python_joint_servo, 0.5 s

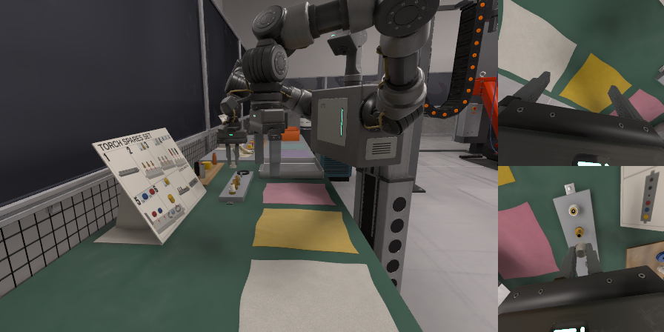R joints 117 7 -112 98 -68 25 -71, 507 -62 131, 0 0 -100, 95 -32 0, 19. L joints -41 139 44 101 -74 33 140, 504 384 216, 0 0 -100, 0 -100 0, 110. Torso joints 676. Base. Camera 667 945 349, -21 -95 -23, -97 22 -3
right.servo_j([2.051, 0.121, -1.957, 1.705, -1.188, 0.432, -1.242])
right.gripper.move(0.019)
left.servo_j([-0.707, 2.432, 0.775, 1.767, -1.297, 0.574, 2.449])
left.gripper.move(0.110)
torso.move(0.676)
base.move(0.000, 0.000, 0.000)

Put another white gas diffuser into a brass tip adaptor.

right.servo_j([1.973, 0.099, -1.978, 1.704, -1.157, 0.351, -1.220])
right.gripper.move(0.000)
left.servo_j([-0.706, 2.431, 0.775, 1.768, -1.297, 0.574, 2.449])
